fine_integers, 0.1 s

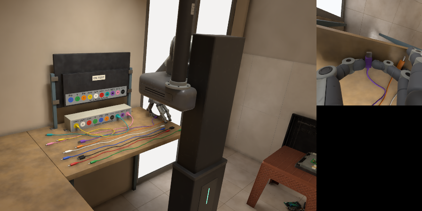R 579 -354 6, -11 -3 -99, -97 -22 11, 12, tips 0 -20 157, 30 98 175, 0 15 160, -30 102 174. Base. Camera -623 775 675, 69 -65 -33, -66 -74 8
57946,-35405,591,23852,-18945,-986,1244,0,-2034,15722,3034,9813,17459,0,1540,16009,-3034,10194,17363,0,0,0

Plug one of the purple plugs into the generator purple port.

57938,-35427,565,23883,-18963,-961,1884,0,-2484,15721,3034,9721,17494,0,1887,16005,-3034,10122,17386,11,0,1
